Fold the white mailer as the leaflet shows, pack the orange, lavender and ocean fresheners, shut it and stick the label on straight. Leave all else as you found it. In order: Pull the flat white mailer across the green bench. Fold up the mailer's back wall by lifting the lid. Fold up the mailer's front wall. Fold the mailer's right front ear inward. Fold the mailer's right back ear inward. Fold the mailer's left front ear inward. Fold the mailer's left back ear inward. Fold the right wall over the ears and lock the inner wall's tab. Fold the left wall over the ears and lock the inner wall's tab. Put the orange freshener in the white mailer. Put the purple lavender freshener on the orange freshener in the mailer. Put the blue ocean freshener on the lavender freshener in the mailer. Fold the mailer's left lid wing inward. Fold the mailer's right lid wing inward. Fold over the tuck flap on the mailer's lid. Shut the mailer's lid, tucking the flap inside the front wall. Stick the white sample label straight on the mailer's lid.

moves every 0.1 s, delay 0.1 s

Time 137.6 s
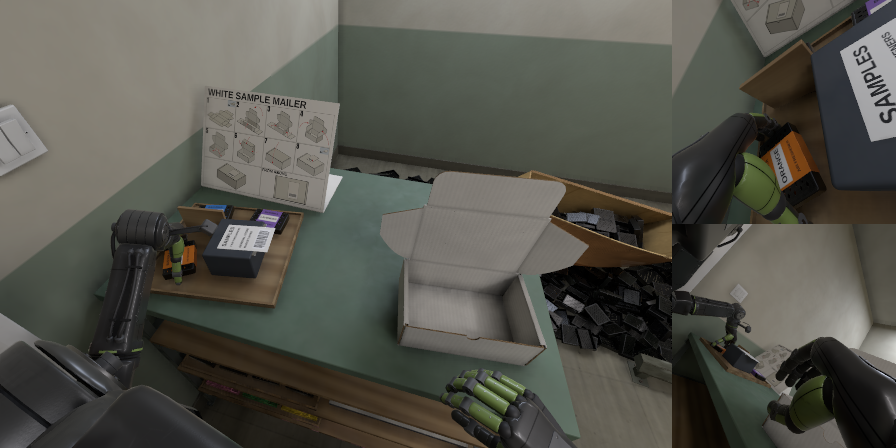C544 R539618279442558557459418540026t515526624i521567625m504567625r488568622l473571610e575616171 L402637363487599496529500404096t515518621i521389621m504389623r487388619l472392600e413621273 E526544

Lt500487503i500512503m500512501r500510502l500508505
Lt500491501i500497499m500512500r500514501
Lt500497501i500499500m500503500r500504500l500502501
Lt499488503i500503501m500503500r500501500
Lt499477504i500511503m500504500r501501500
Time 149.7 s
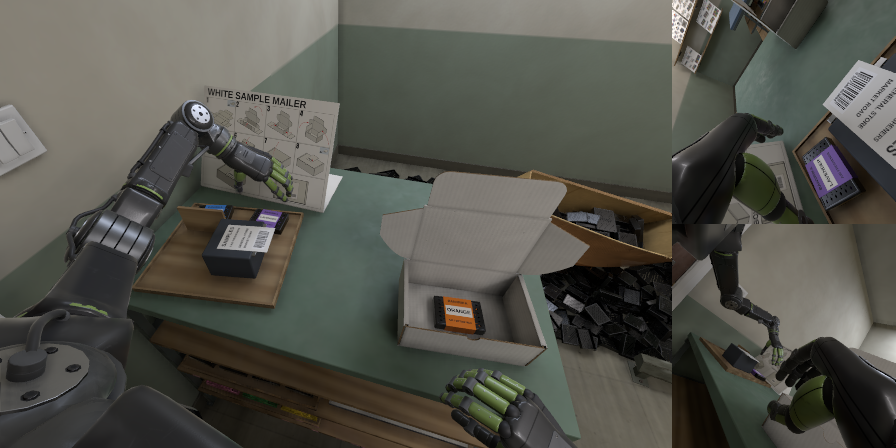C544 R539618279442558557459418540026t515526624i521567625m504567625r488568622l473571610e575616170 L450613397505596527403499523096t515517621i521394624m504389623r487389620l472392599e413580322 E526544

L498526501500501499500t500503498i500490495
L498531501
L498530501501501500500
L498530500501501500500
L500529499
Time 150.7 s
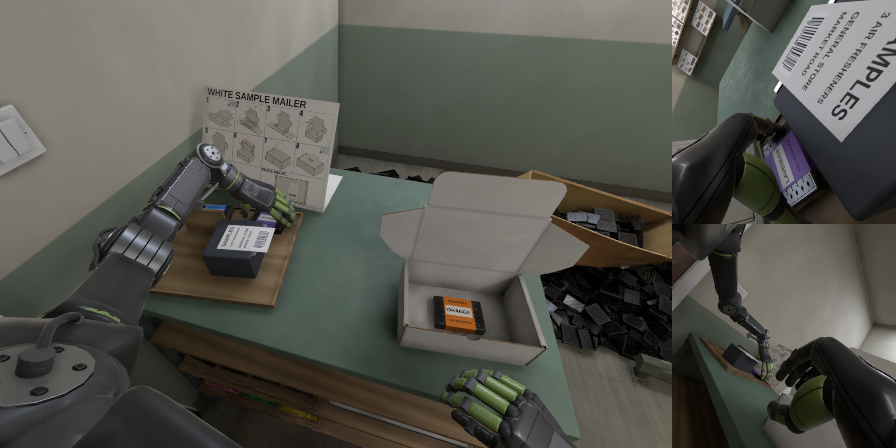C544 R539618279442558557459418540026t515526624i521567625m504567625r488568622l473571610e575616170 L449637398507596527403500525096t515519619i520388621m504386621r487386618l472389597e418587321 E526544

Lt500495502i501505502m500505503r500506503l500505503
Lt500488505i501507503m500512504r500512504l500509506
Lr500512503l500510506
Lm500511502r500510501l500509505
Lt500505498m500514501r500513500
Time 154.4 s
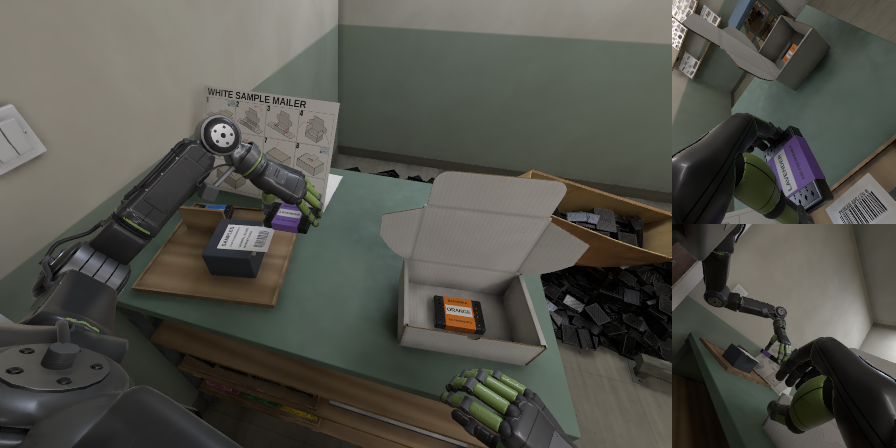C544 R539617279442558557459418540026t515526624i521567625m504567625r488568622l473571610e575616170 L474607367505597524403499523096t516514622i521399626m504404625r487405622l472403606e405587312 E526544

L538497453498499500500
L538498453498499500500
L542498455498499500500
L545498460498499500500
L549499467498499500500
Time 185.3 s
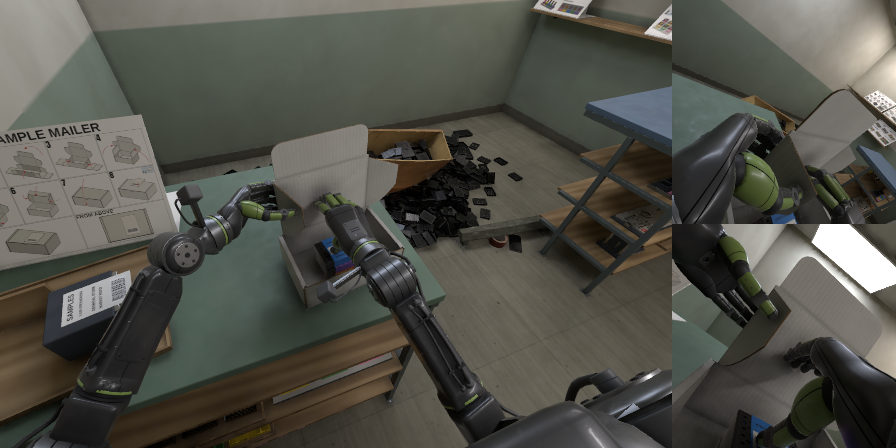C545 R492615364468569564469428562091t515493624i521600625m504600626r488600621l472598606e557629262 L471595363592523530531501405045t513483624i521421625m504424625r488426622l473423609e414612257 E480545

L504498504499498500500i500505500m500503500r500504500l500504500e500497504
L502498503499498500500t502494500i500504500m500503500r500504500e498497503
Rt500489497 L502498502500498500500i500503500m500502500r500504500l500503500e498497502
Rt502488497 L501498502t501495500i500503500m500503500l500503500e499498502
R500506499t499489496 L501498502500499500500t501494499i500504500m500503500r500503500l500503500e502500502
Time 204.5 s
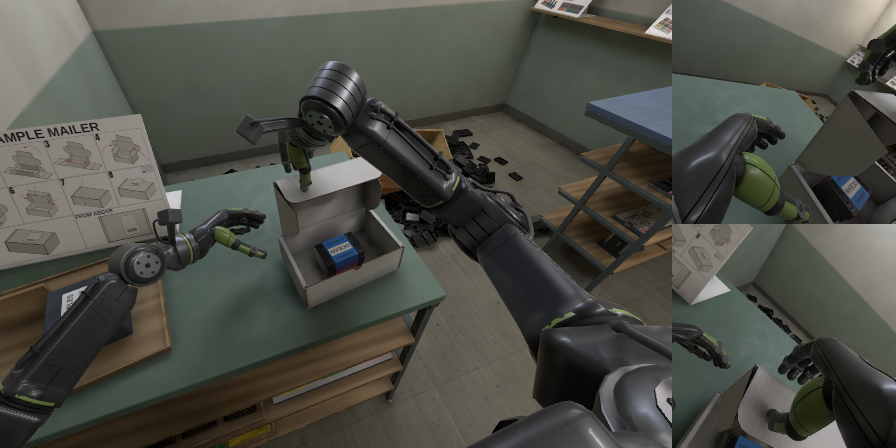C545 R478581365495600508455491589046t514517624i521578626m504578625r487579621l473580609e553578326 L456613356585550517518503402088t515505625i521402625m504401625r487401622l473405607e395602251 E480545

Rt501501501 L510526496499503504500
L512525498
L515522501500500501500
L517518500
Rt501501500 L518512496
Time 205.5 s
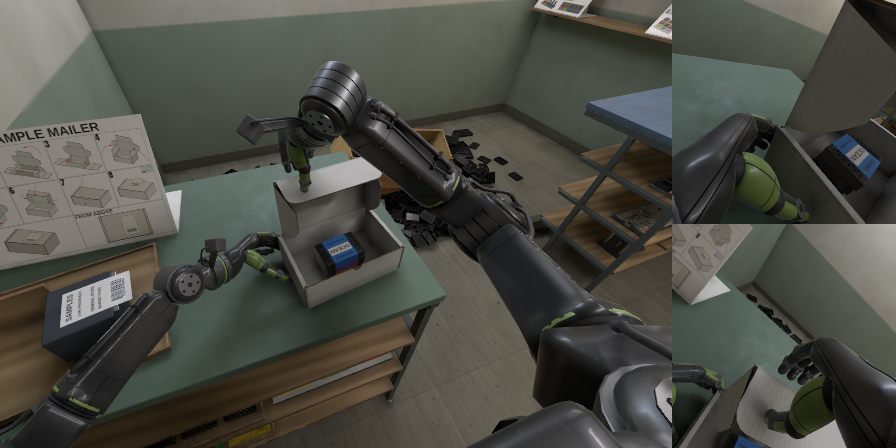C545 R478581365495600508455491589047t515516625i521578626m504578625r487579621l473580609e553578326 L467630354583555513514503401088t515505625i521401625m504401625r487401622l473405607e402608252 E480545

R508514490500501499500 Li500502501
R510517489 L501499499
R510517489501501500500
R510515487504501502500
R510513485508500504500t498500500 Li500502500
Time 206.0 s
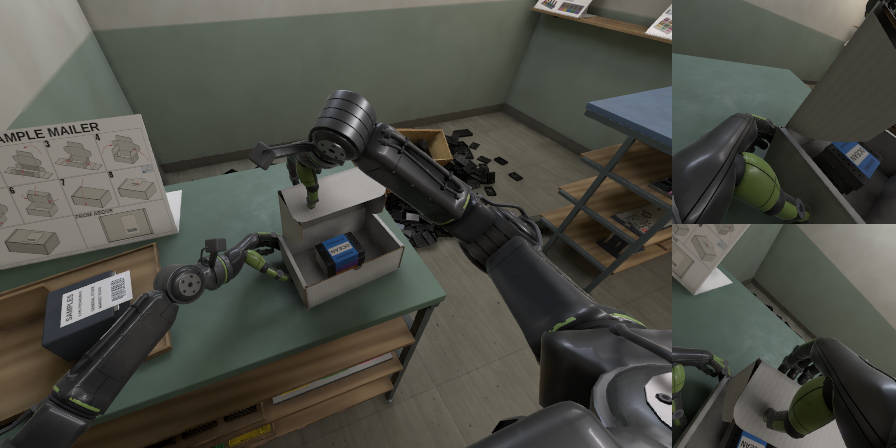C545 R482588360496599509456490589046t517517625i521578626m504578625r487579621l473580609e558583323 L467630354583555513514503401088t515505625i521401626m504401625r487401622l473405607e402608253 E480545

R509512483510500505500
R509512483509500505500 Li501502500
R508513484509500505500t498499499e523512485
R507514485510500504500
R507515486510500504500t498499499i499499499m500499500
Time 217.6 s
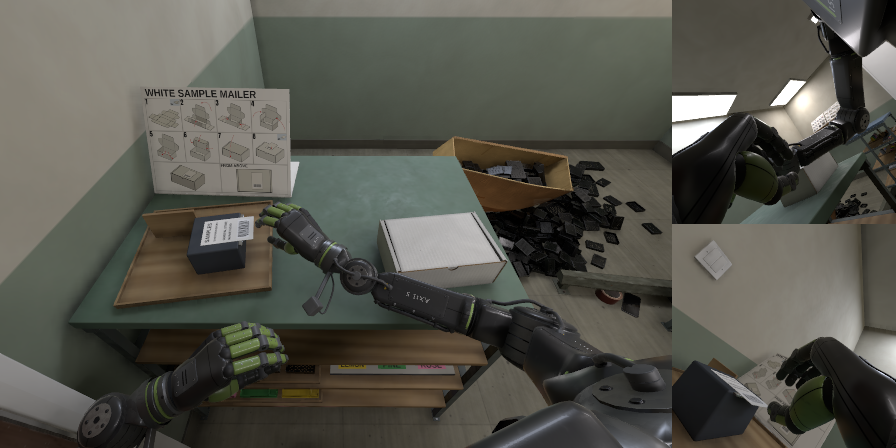C545 R460613358428547551462412527028t515525624i521568626m504568626r487569622l473572609e573610297 L472615292582543537461590482015t515468624i521438625m504438625r487437622l473435609e412623200 E480545

R493514506500499500500
R489519510
R486520513
R483514514
R480506515
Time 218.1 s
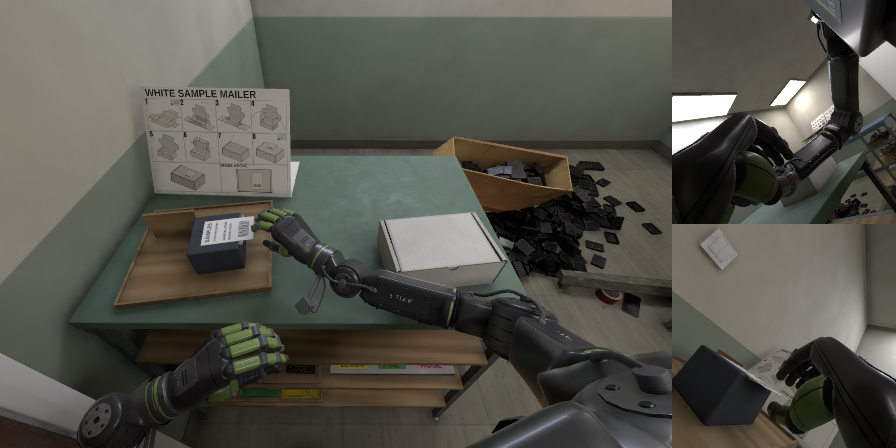C545 R455622364427547550461412527028t515525624i521568626m504568626r487569622l473572609e567609301 L472615292582543537461590482015t515468624i521438625m504438625r487437622l473435609e412623200 E480545

R480501513
R485499509
R491498506
R497499502
hold
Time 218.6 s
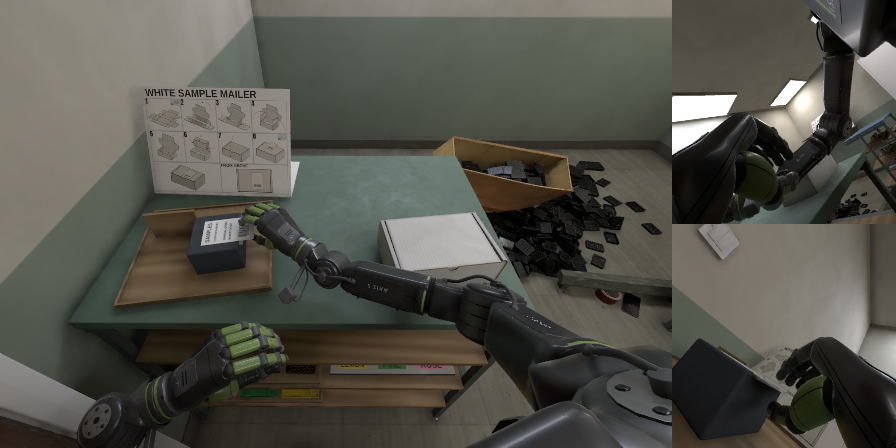C545 R447623370428547550461412527028t515525624i521568626m504568626r487569622l473572609e558607307 L472615292582543537461590483015t515468624i521438625m504438625r487437622l473435609e412623200 E480545

hold
Rt500505500i500494500m500494500r500495500l500495500
hold
Rt500505500i500494500m500494500r500495500l500495500
Rt500504500i500494500m500494500r500495500l500495500
Rt500504500i500494500m500494500r500495500l500495500
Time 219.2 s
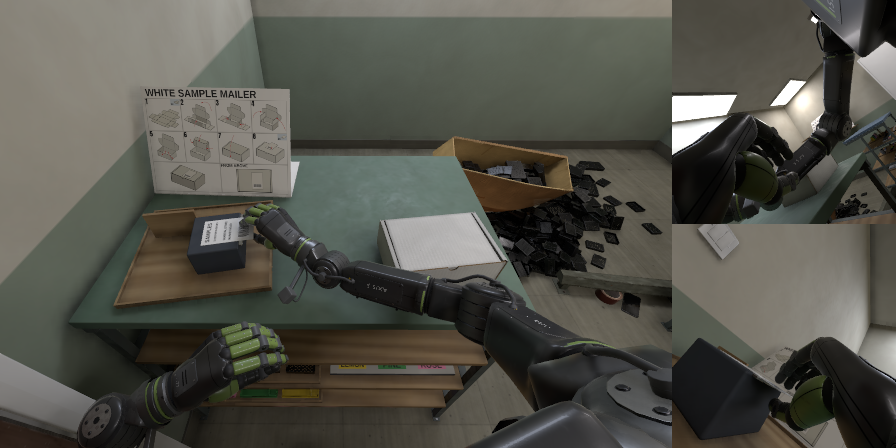C545 R447623370428547550461412527018t515530624i521563626m504563626r487565622l473567609e557607307 L472615292582543537461590482015t515468624i521438625m504438625r487437622l473435609e412623200 E480545

Rt500504500i500494499m500494499r500495500l500495500
Rt500504500i500494499m500494499r500495500l500495500
Rt500504500i500496500m500494500r500495500l500495500
Rt500504500i501500500m500499500r500495500l500495500
Rt500505500i500501500m500501499r500495500l500495500
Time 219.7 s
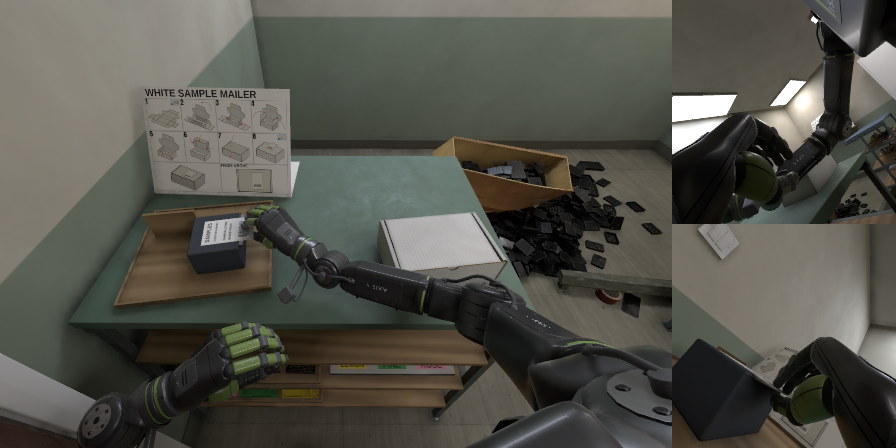C545 R447622370428547551462412527005t515536624i521556626m504555626r487557622l473559609e557607307 L472615292582543537461590483015t515468624i521438625m504438625r487437622l473435609e412623200 E480545

Rt500505500r500496500l500495500
Rt500505500l500497500
Rt500503499i500497499m500497499r500497500l500498500
Rt501509496i500493497m501495498r501498499
Rt502515493i499490496m501494498r501496498l500499500
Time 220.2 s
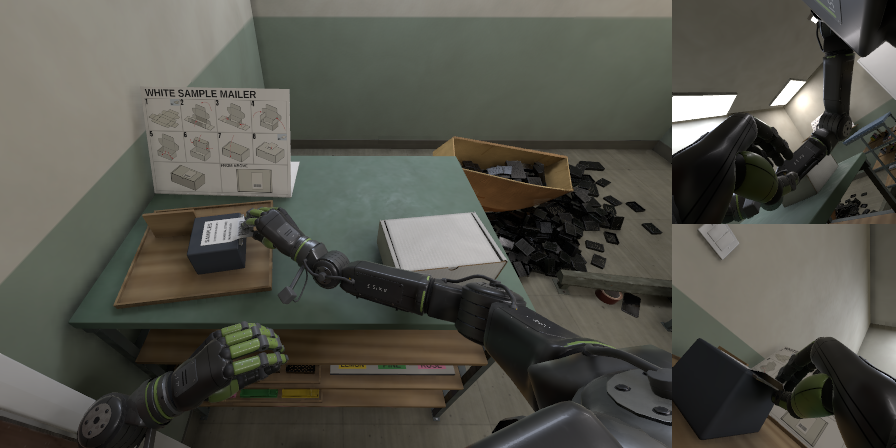C545 R447623370428547551461412527002t515540625i521557626m504557625r487552622l473553609e557607307 L472615292582543537461590483015t515468624i521438625m504438625r487437622l473435609e412623200 E480545

Rt502516493r501496498
R501498499t501514494
R500493499m500495498
R500485499t501513495
R499477498i500493498
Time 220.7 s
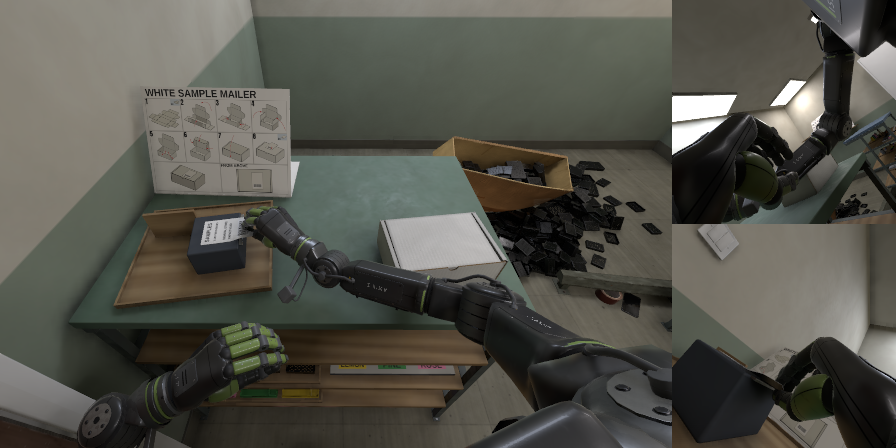C545 R447621370428547551462412527000t515542623i520554624m504555625r488551622l473552609e557607307 L472615292582543537461590483015t515468624i521438625m504438625r487437622l473435609e412623200 E480545

R498473499
R498473498
R498474498e499498503
R498476498e506483516
R502473501e510477521
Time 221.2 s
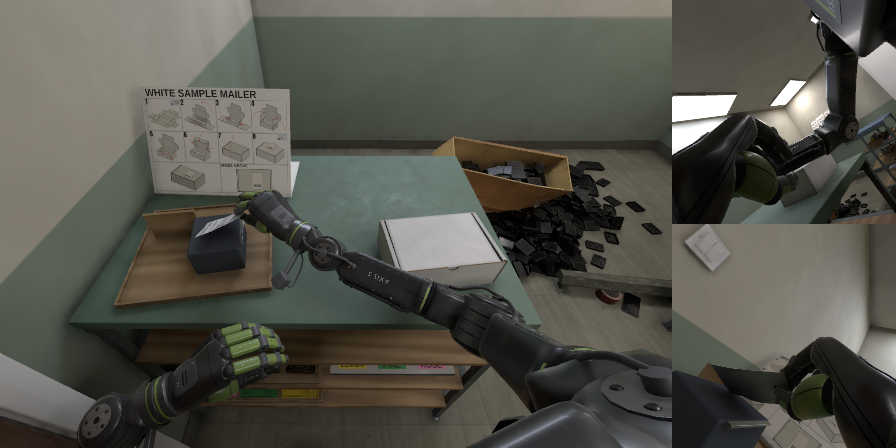C545 R445609369427547550462412527000t516543623i521554625m504554625r488548620l473552609e557609305 L472615292582543537461590483015t515468624i521438625m504438625r487437622l473435609e412623200 E480545

R507469501
R517469502
R525471503
R519482502t500511496i500492497r500501500
R507493500
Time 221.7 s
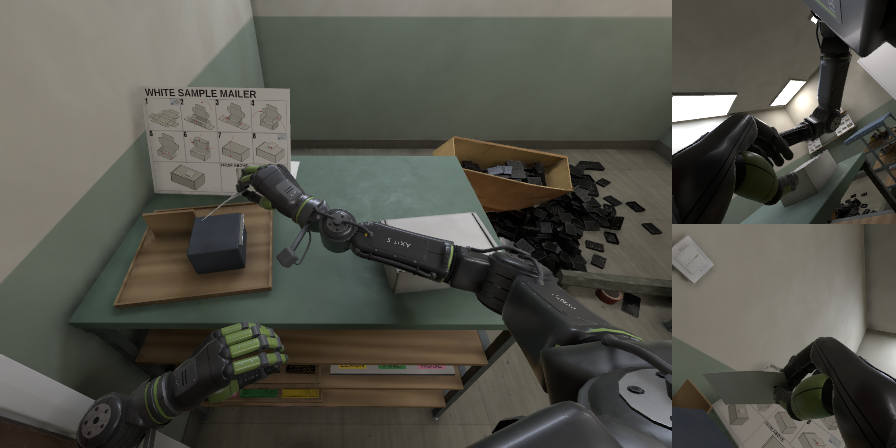C545 R451593370428547551462412527000t516543623i521554625m504554625r488548620l473552609e567596314 L472615292582543537461590483015t515468624i521438625m504438625r487437622l473435609e412623200 E480545

R500498499
hold
R499498498500501499500
R496494494502507495500
R493491489504514490500
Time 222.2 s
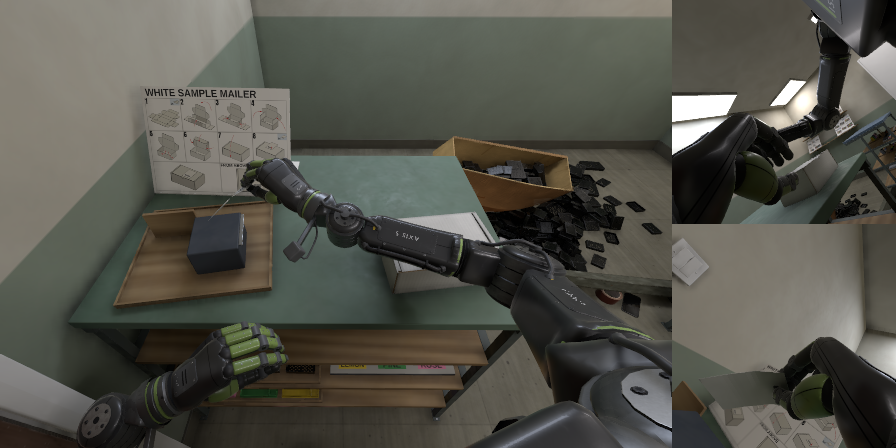C545 R453591371428547551461412527000t516543623i521554625m504554625r488549620l473552609e568593315 L472615292582543537461590482015t515468624i521438625m504438625r487437622l473435609e412623200 E480545

R492492487505518487500
R492493486505519485500
R491493486505519485500e467488512
R490494486506519486500e460492509
R490496486506519486500
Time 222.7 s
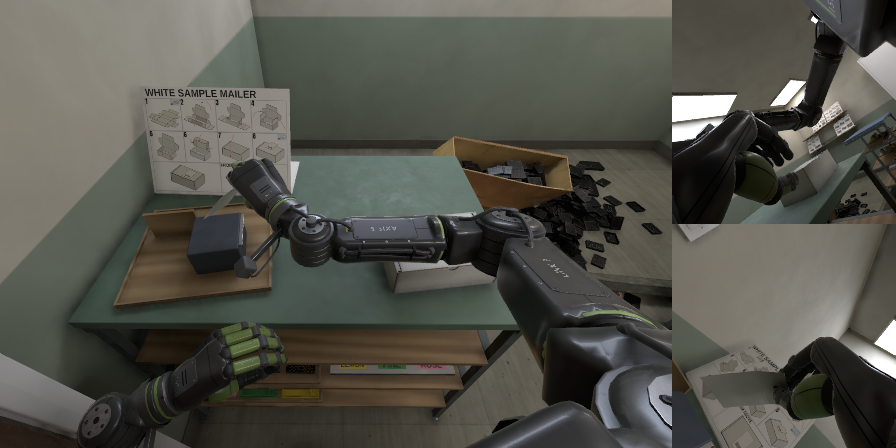C545 R450588365460555573451419534000t516543623i521554625m504554625r488549620l473552609e558582324 L472615292582543537461590483015t515468624i521438625m504438625r487437622l473435609e412623200 E480545

R490497486505519486500
R490498486505519486500
R490499487506518487500
R494499491504511492500
R499499496501504497500i499491497m500495498l500499500
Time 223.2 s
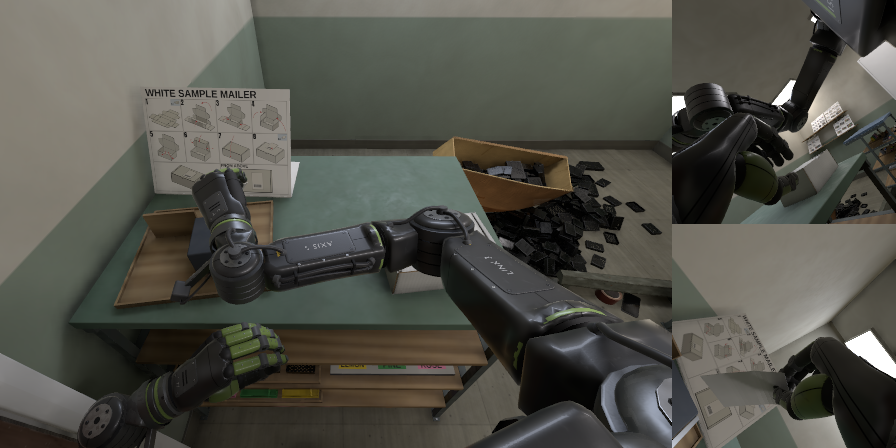C545 R445587359502552586445429544000t516543623i521554625m504554625r488549620l473552609e533583324 L472615292582543537461590483015t515468624i521438625m504438625r487437622l473435609e412623200 E480545

hold
hold
hold
hold
hold
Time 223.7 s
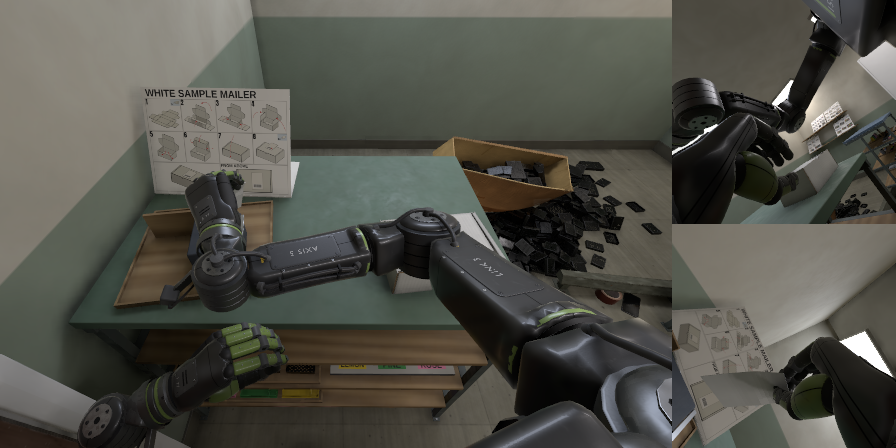C545 R445587358507551586445430546000t515543623i521554625m504554625r488549620l473551609e530583323 L472615292582543537461590483015t515468624i521438625m504438625r487437622l473435609e412623200 E480545

hold
R502499500
hold
hold
hold
B500500498
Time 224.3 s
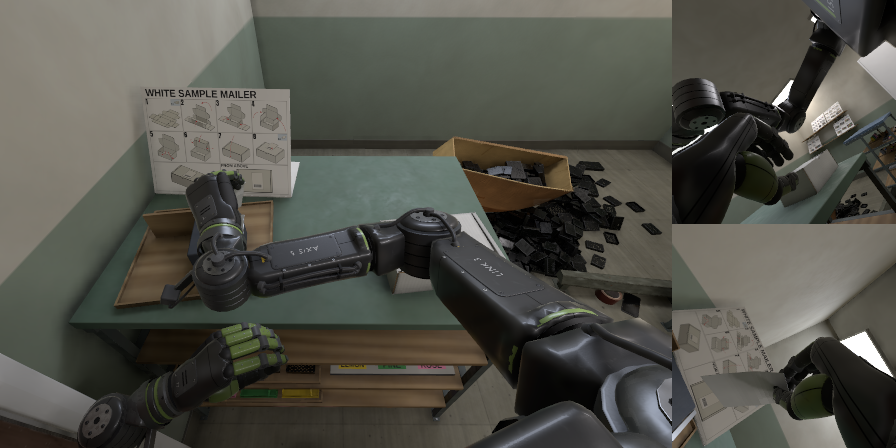C545 R445587358507551586445430546000t515543623i521554625m504554625r488549620l473551609e531583323 L472615292582543537461590483015t515468624i521438625m504438625r487437622l473435609e412623200 E480545

B500499490
B499498479
B498497467
B498496457
B498496448
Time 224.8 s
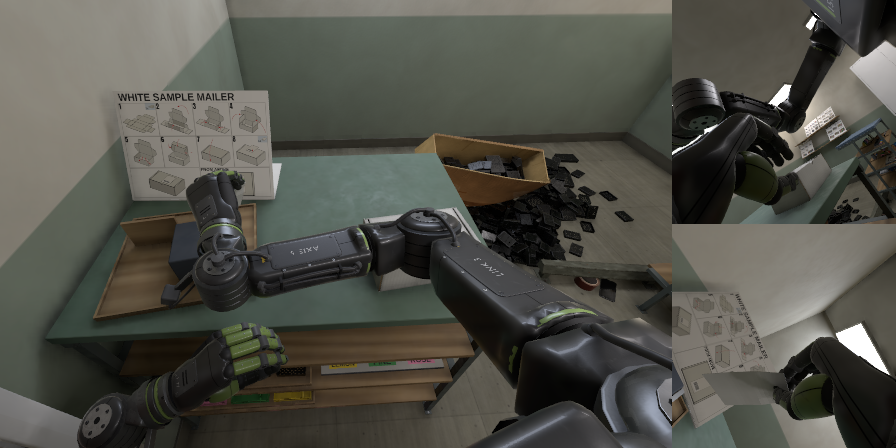C545 R445587358507551586445430546000t515543623i521554625m504554625r488549620l473551609e529583324 L473615292582543537461590483015t515468624i521438625m504438625r487437622l473435609e413623198 E480545

B498495439
B497495433
B497494428
B497494425
B496494423
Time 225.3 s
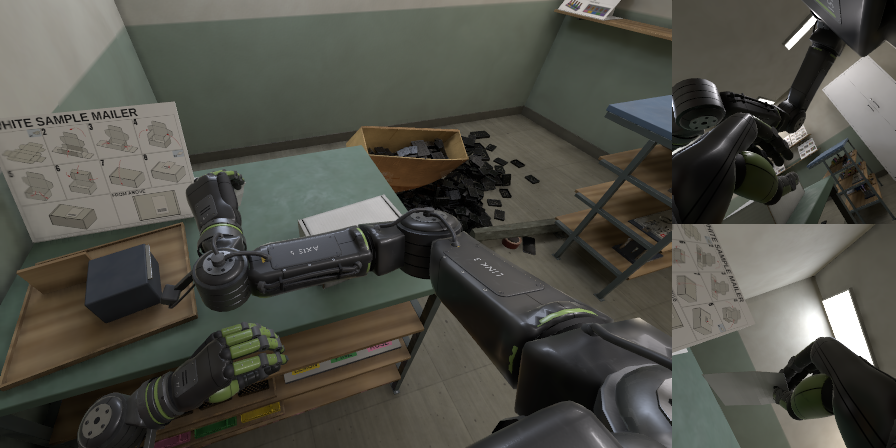C545 R445587358507551586444430546000t515543623i521554625m504554625r488549620l473551609e527583324 L472615292582543537461591483015t515468624i521438625m504438625r487437622l473435609e413623197 E480545

B496494425
R501498498 B497494426
B497494431
B497495438
B498496445
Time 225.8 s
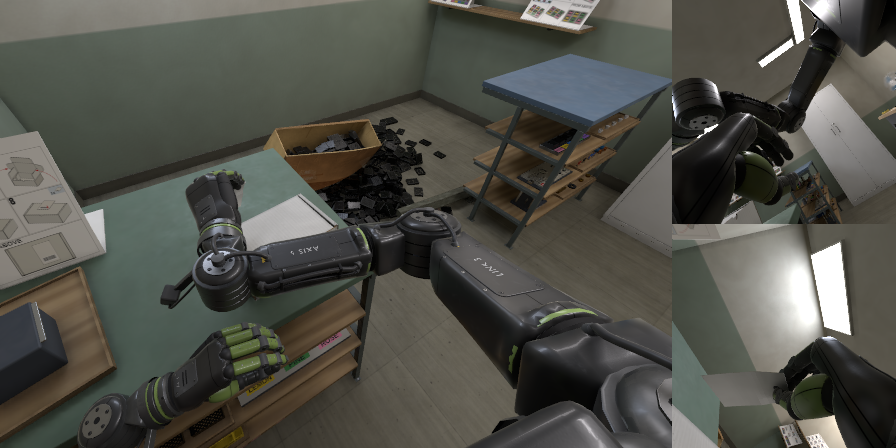C545 R445587358506551586445430546000t515543623i521554625m504554625r488549620l473551609e528583324 L472615292582543537461590483015t515468624i521438625m504438625r487437622l473435609e413623197 E480545

B498496454
B499497465
B499498475
Rt499511496i500491496m500494497 B499499487
hold
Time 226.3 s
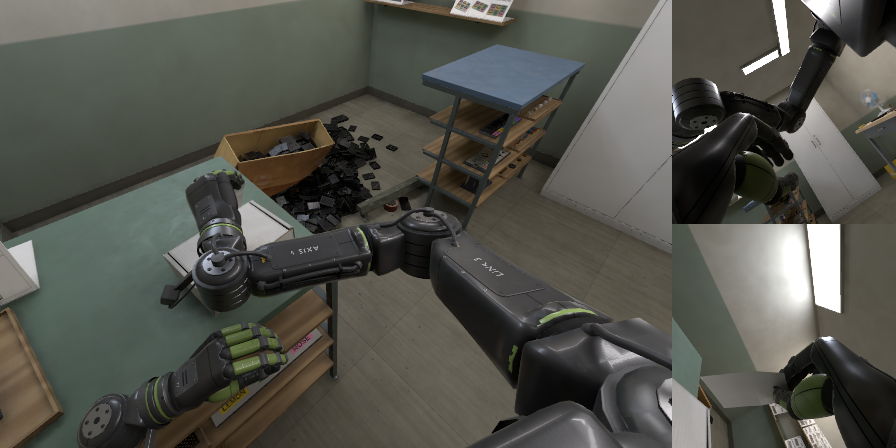C545 R445587358506551586445430546000t515543623i521554625m504554625r488549620l473551609e530583323 L472615292582543537461590482015t515468624i521438625m504438625r487437622l473435609e412623199 E480545

hold
hold
hold
hold
hold
R490505505501497499500 L478507501494490492500
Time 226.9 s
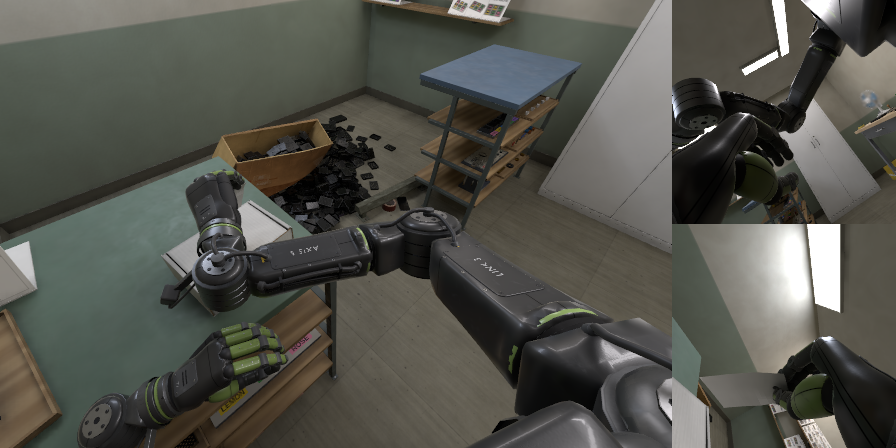C545 R445587358507551586445430546000t515542624i522553625m503553625r488549620l473551609e531583323 L472615292582543537461590483015t515468624i521438625m504438625r487437622l473435609e412623200 E480545

R479512511502494499500 L454515502488480484500
R479519511501494499500 L444515502486478483500
R487524508501495499500 L443509503486480484500
R501527499e504510496 L443502504487483487500e497492484
R514526490e511512497 L444496507488487491500e485490491
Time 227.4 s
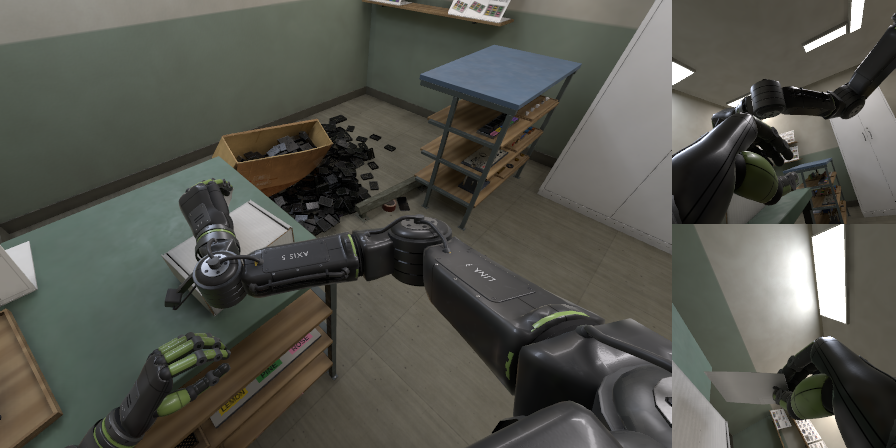C545 R437597363501549587439431539000t515542624i522553625m503553625r488549620l473551609e528585322 L446621295577531556496589455015t515468624i521438625m504438625r487437622l473435609e419622187 E480545

R517522488e513512497 L449491517489490495500e475492504
R514520489e510511496 L458488529491494498500e468493519
R510518492 L474486543493498503500e463493535
R509518494 L488486553494502508500e461491549
R508518495 L497485557496505514500e462487559
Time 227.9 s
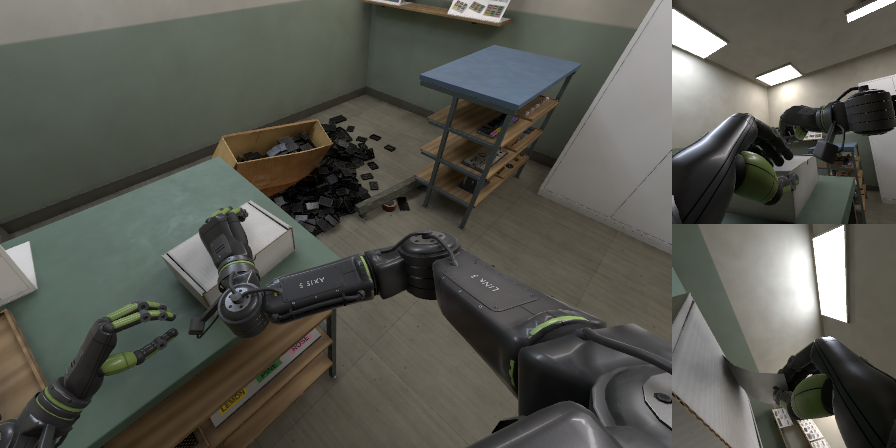C545 R443609357500549587439431539000t515542624i522553625m503553625r488549620l473551609e533591320 L424616311572539558505580440015t515468624i521438625m504438625r487437622l473435609e404617194 E480545

R506516496 L500484558499508519500e466481566
R504509497 L501484558501511523500e472476572
L501484558502513526500e481471577
L502484558503514529500
L504484558504514529500
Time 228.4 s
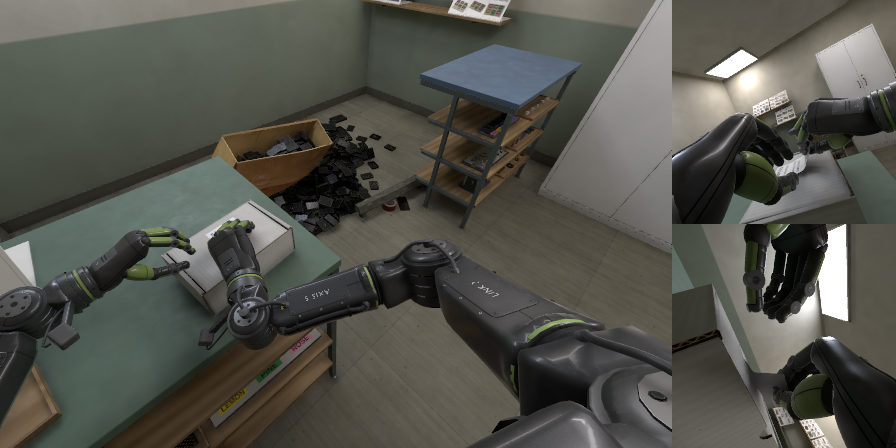C545 R445615356500549587439431539000t515542624i522553625m503553625r488549620l473551609e535594318 L423609342561566545462573443015t515468624i521438625m504438625r487437622l473435609e388606230 E480545

L511491555503509519500
L519502550
L525517540
L527526529
L518519515
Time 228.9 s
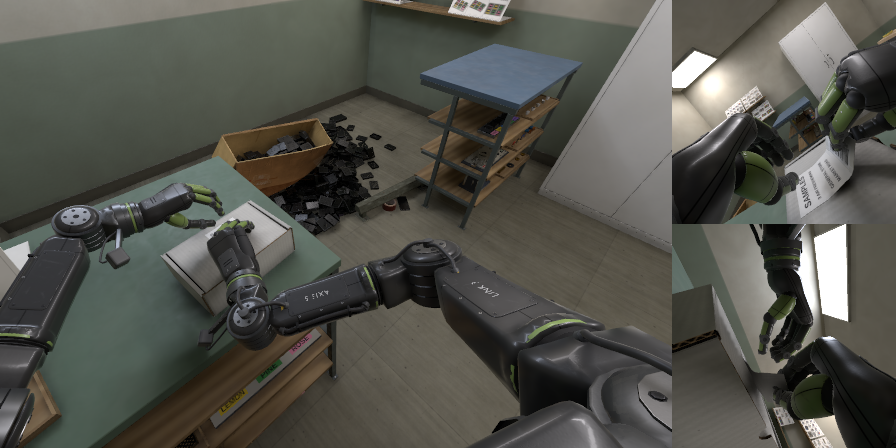C545 R445615355500549587439431539000t515542624i522553625m503553625r488549620l473551609e535594317 L430612369550577540441564451015t515468624i521438625m504438625r487437622l473435609e398593264 E480545

L507505504
hold
R501499499
hold
hold
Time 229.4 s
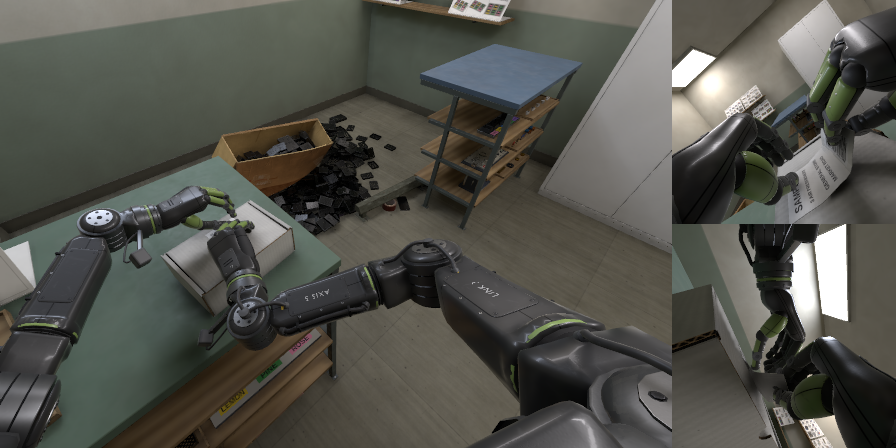C545 R445615355500549587439431539000t515542624i522553625m503553625r488549620l473551609e535594317 L433615371549577541441564451015t515468624i521438625m504438625r487437622l473435609e403594268 E480545

L502499499
R502499499 L503499499
hold
hold
hold
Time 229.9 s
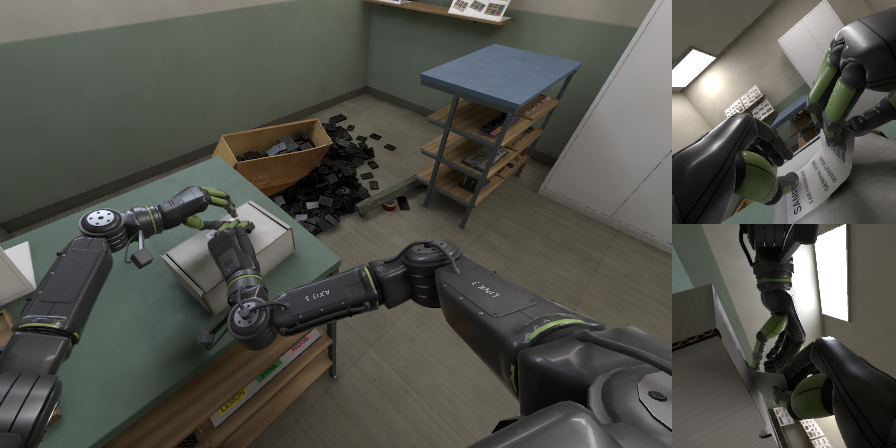C545 R446615355500549587439431539000t515543624i522553625m503553625r488549620l473551609e535594317 L434615371549577541441564451015t515468624i521438625m504438625r487437622l473435609e403594268 E480545

L501499499
L501501499
L502503499
L502504499
L501505499
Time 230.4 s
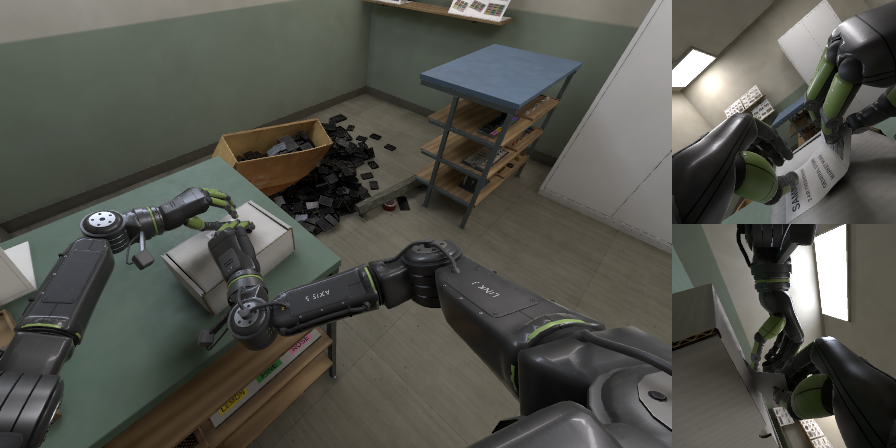C545 R446615355500549587439431539000t515542624i522553625m503553625r488549620l473551609e535594317 L434616372550576541441564451014t515467624i521438625m504438625r487437622l473435609e404594268 E480545

L501505499
L501504499t499505501
L502504499
L502504499t498508502
Lt498509502
L502505499t498511503
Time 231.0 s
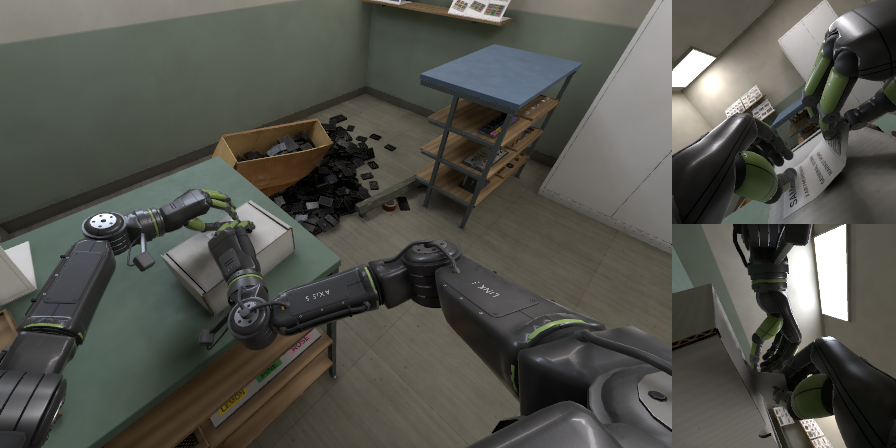C545 R446615355500549587439431539000t515542624i522553625m503553625r488549620l473551609e535594318 L434617372550576541442565451010t516463623i521438625m504438625r487437622l473435609e404594269 E480545

Lt498512503
Lt498513503
Lt498514503
R501499500 Lt498515503
Lt497516503
Lt497517503
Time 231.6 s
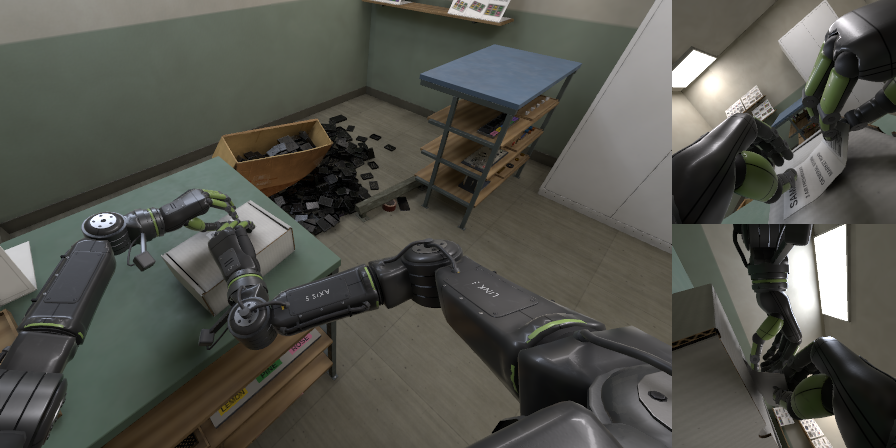C545 R445615356500549587439431539000t515542624i522553625m503553625r488549620l473551609e535594318 L434617372550576541442565451011t516464623i521438625m504438625r487437622l473435609e404594269 E480545

R501498500t500506498i499495498m501497499 L501507499t497517503
R500497500t499500500i500499500m500499500 L501507499t497518503
R500496500t500498500i500502500m500502500r500502500l500502500 Lt497519503
R501496500t500496500i500504500m499504500r500505500l500505500 L501506499t497520503
R501497500t500489500i500512501m500511500r500514501l500514500 Lt497520503
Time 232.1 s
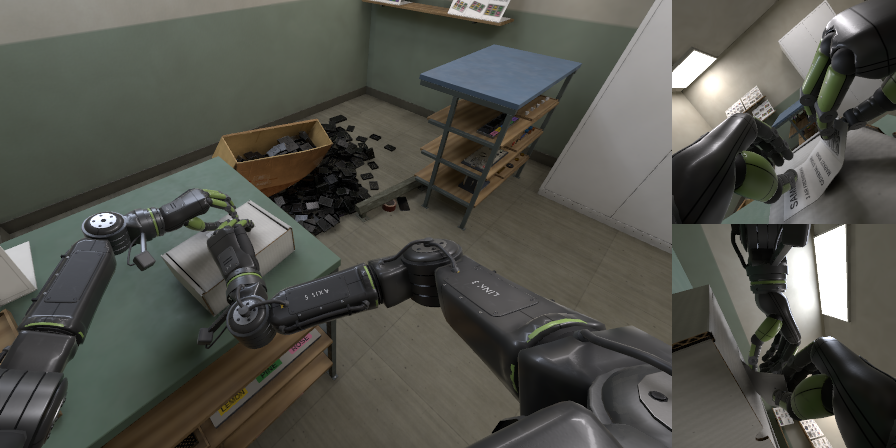C545 R445614356500549587439431539000t515541624i522554625m503554625r488550620l473552609e535594318 L434617372550576542442565451011t516465623i521438625m504438625r487437622l473435609e404594269 E480545

R501498500t500487500i500509500m500509500l500511500 Lt497521503
Rt499487500m501506500r500510501l500506500 Lt497521503
Rt498491500i499501500l500505500
Rt497493500 Lt496522502
Rl500503500 L500507498t496522502
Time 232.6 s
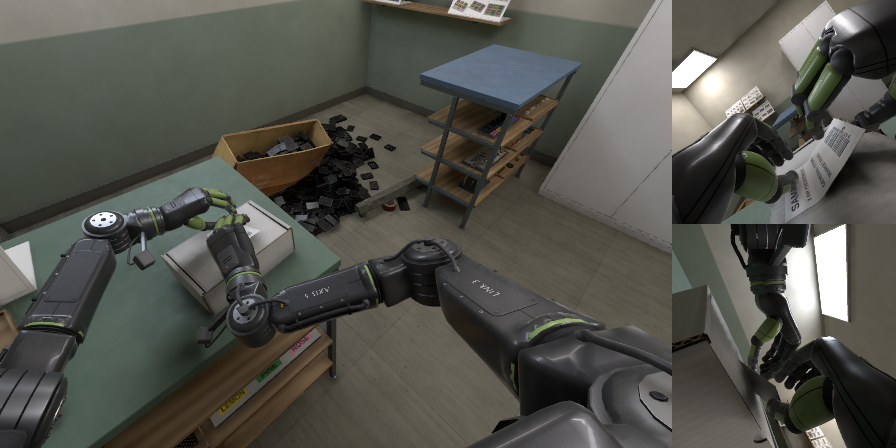C545 R445614356500549587439431539021t517527624i521564625m504564625r488564621l473565609e535593318 L434616372550576542442565451013t516466624i521438625m504438625r487437622l473435609e404594269 E480545

Rt496497501
Rt495498501 Lt496522502
Rt495500501
R503499499t495500500 Lt496522502
R504499498t495501500 L499507498
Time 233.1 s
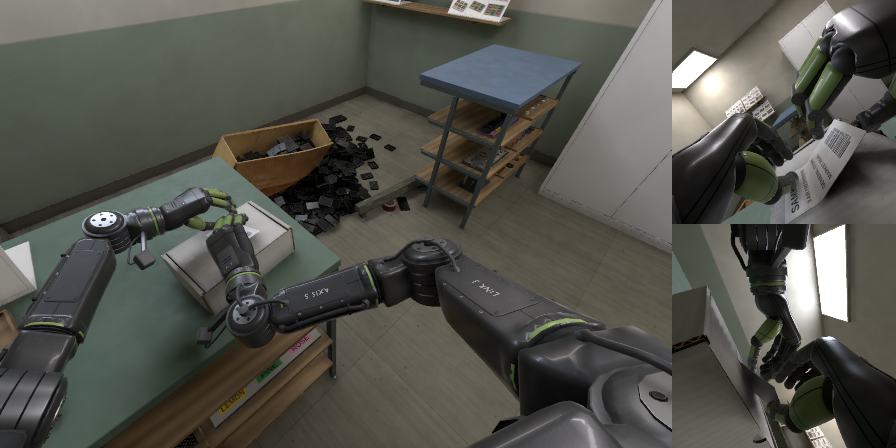C545 R445614356500549587439431539022t516527625i521564626m504564625r488564621l473567609e535593318 L434616372550576542442565451014t515467624i521438625m504438625r487437622l473435609e404594269 E480545

R506498497
R509497495t495500500 Lt496522502
R512497493 L500507497
R515496492
R522494495t501500500 L500507498t494521501
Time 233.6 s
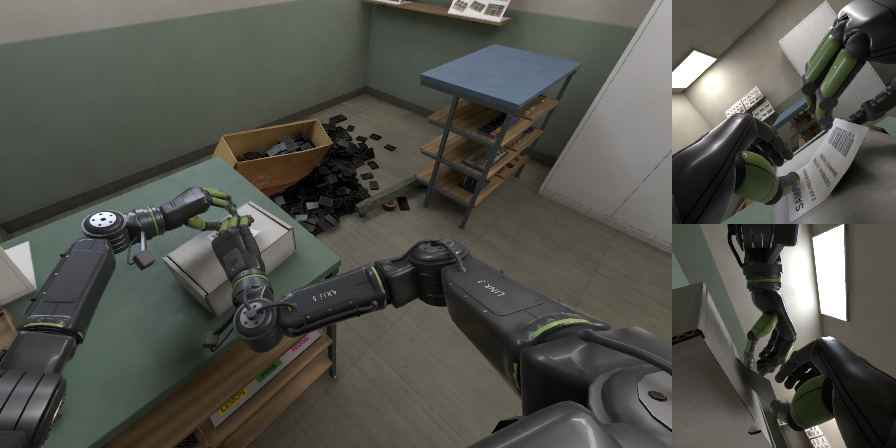C545 R449613353500549587439431539021t512528625i521564626m504564625r488564621l473567609e538594318 L434616372550576542442565451015t516469624i521438625m504438625r487437622l473435609e404594269 E480545

R532492500t503501500e530493506 L499507499
R539489507e539488507 Lt495520502
R544485515e545483506
R535486514 Lt495519502
R517492507 L498507498t496518502
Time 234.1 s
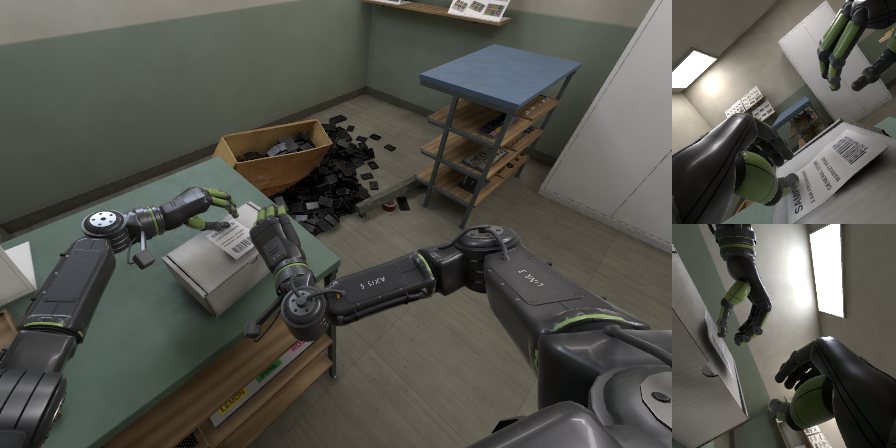C545 R468607357500549587439431539020t514529625i521564626m504564625r488564621l473567609e555589321 L434616372550576541442565451017t515470625i521438625m504438625r487437622l473435609e404594269 E480545

hold
Lt496517501
hold
Lt496517501
L499506498
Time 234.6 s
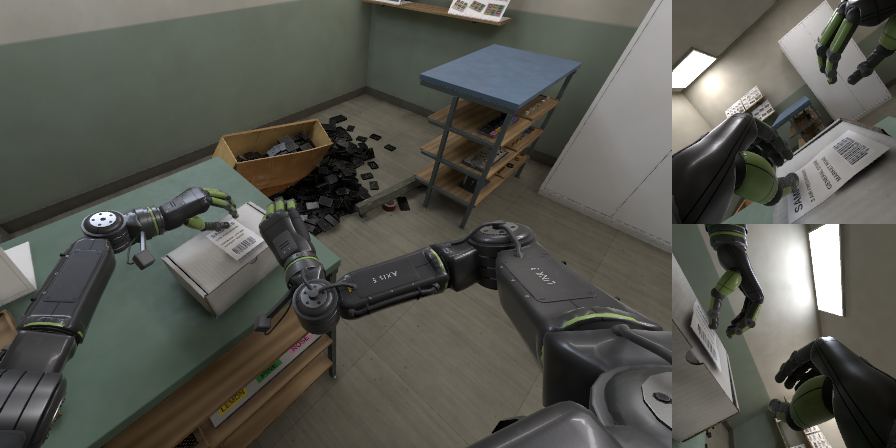C545 R470606358500549587439431539020t514529625i521564626m504564625r488564621l473567609e560587321 L434616372550576541442565451016t515469624i521438625m504438625r487437622l473435609e404594269 E480545

R499500499 Lt496516502
hold
Lt496515502
hold
Lt496515502
L499506498t496514502
L504505494
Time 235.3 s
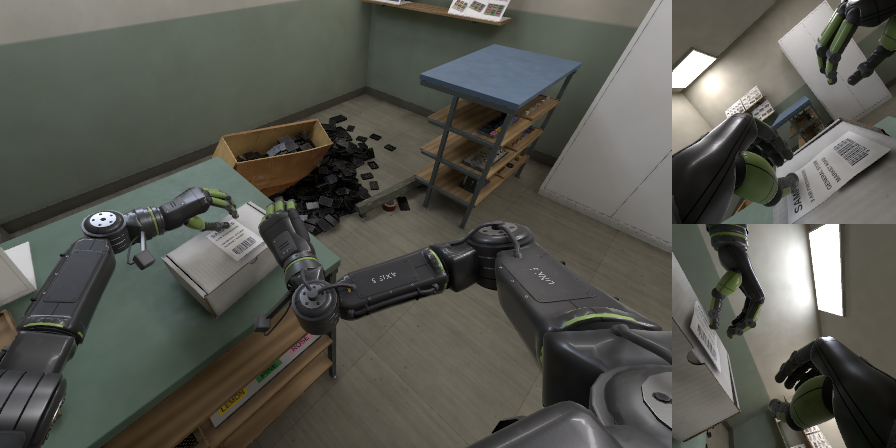C545 R470606358500549587439431539020t514529625i521564626m504564625r488564621l473567609e559588321 L434616372550576541442565451016t515469624i521438625m504438625r487437622l473435609e403594269 E480545

L509505490
L513505487
R500499499 L515505485t503513502
L515505485t506512502
L515505486t507511503
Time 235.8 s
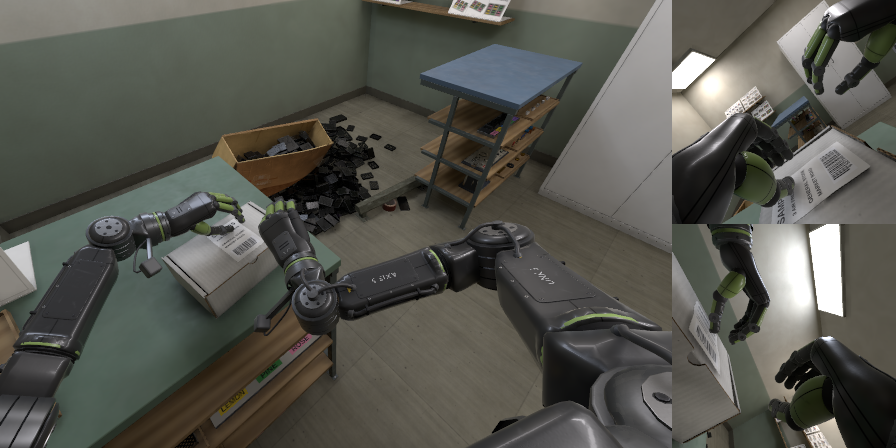C545 R470606357500549587439431539020t514529625i521564626m504564625r488564621l473567609e560588321 L439616367549576542442565451017t509471624i521438625m504438625r487437622l473435609e402598263 E480545

L515505487t508510502
L515505487t508509502
L515505487t508509502
L515505487t506508502
L515504486
